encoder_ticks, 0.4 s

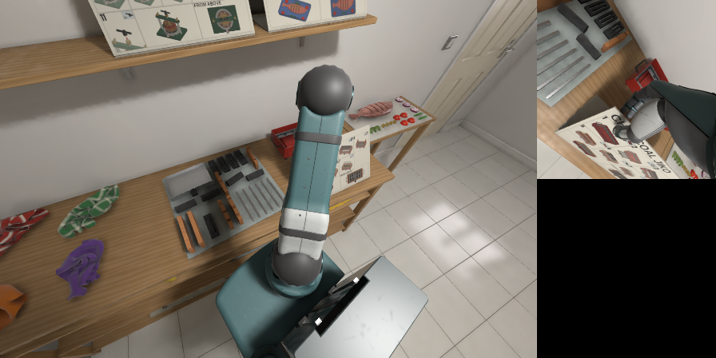R joints 48 33 99 34 -43, 403 -401 258, -46 -10 -88, 88 -17 -44, 26, tips 15 26 124, 21 67 125, 4 67 125. Torso joints 793. Base. Head -38 53. Camera -2 127 896, 47 -37 -80, -62 -79 0
2596,2420,3173,2439,1559,26,15,26,124,21,67,125,4,67,125,793,0,0,2048,1615,2651

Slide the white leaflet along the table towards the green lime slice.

2596,2420,3172,2440,1559,13,15,33,124,21,59,125,4,60,125,793,0,0,2048,1615,2651
